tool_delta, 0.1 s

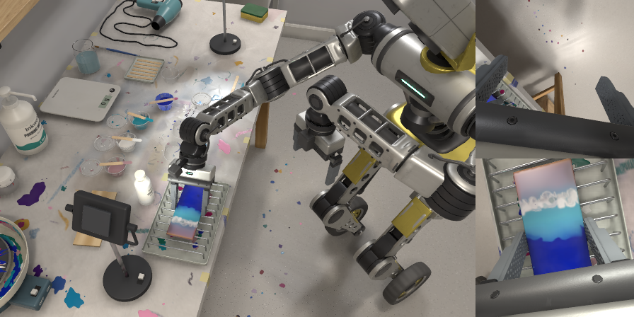R -132 989 649, -11 87 -49, -97 0 22, 69. L 170 810 655, 0 100 0, 52 0 -85, 110. Camera 1029, 0 77 64, 100 1 0

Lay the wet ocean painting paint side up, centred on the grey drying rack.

R500500500500500500525 L500500500
